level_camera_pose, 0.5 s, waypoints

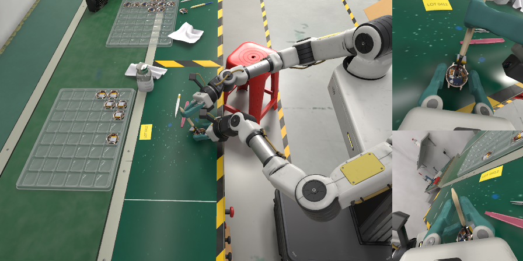R -68 781 723, -74 15 -66, -51 52 69, 7. L -18 842 691, -66 65 39, 51 0 86, 40. Camera 1608, -3 77 64, 100 4 0
R483695431426515434449552569007 L496711423434565539551500586040

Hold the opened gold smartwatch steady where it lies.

R482690433426515435449552569000 L496711423434565539551500586064
